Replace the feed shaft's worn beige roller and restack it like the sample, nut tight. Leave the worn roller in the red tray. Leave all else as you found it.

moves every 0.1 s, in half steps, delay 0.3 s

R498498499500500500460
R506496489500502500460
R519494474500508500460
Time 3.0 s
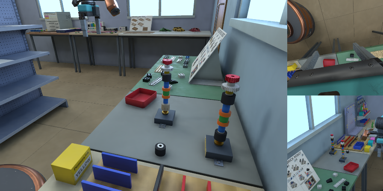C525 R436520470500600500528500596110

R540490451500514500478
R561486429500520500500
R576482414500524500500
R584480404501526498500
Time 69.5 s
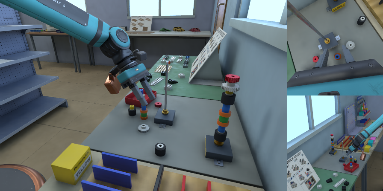C525 R503568378549582470447500415044

R519516374500502500500
R520516379
R517512398
R511510422
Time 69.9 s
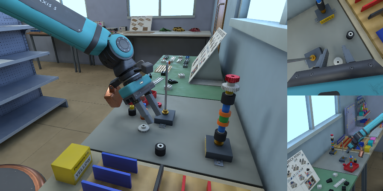C525 R507571357549582470448500415044

R505504453
hold
hold
hold
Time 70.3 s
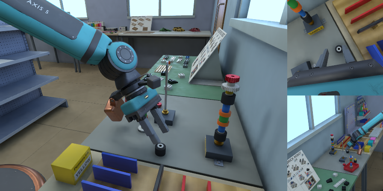C525 R510574340548582470447500415044

R496514495500500500500
R493532492
R493542492
R496538495
R496522498
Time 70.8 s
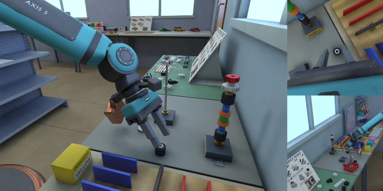C525 R510574338549582470447500415044

R498510499
hold
hold
hold
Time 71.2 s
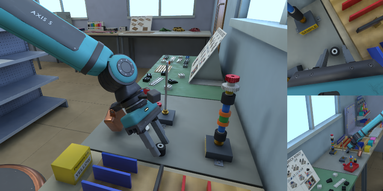C525 R509581337548582470447500415044

R498496499500500500481
hold
hold
hold
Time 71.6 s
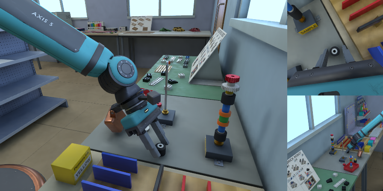C525 R509582337548582470447500415044

R498494499
R498476499500500500495
R499452502
R501420512
R501396523
